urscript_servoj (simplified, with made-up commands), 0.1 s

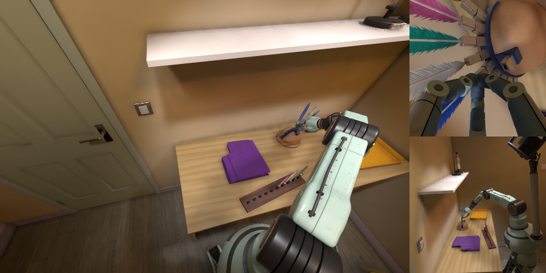R joints 65 73 48 -120 -47 -37, 433 -646 151, 68 -10 -73, -26 90 -36, 0, tips 0 -7 147, 5 3 148, -7 4 147. Torso joints 304. Base. Camera 42 179 834, 60 -26 -76, -40 -92 0
servoj([1.1387, 1.2702, 0.8362, -2.0878, -0.8235, -0.6420])
rq_move(255)
set_thumb([0.000, -0.007, 0.147])
set_index([0.005, 0.003, 0.148])
set_middle([-0.007, 0.004, 0.147])
set_torso([0.304])
set_base([0.000, 0.000, 0.0000])

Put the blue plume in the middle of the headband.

servoj([1.1591, 1.2276, 0.9097, -2.0652, -0.8228, -0.6909])
set_thumb([0.000, -0.006, 0.145])
set_index([0.002, 0.001, 0.144])
set_middle([-0.003, 0.002, 0.144])
set_base([0.000, 0.000, -0.0001])
